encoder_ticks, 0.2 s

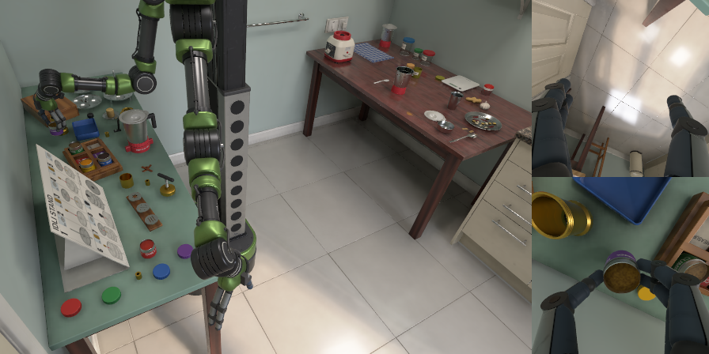R joints 2 7 97 -31 -77 -130, 553 -291 107, 1 -1 -100, -61 79 -2, 42, tips 0 -29 144, 12 29 147, -12 30 146. L joints 72 45 43 -28 -107 -47, 229 821 126, 6 13 -99, -89 -44 -11, 126, tips 0 75 145, 12 -74 147, -12 -74 147. Torso joints 726. Base. Camera 446 1270 1012, -40 -64 -66, -87 49 6
2069,2131,3153,1695,1167,573,42,0,-29,144,12,29,147,-12,30,146,2864,2555,2539,1729,825,1510,126,0,75,145,12,-74,147,-12,-74,147,726,0,0,2048

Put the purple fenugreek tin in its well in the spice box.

1989,2052,3285,1702,1111,547,27,0,-10,138,12,12,142,-12,12,142,2864,2555,2539,1729,825,1510,126,0,75,145,12,-74,147,-12,-74,147,726,0,0,2048
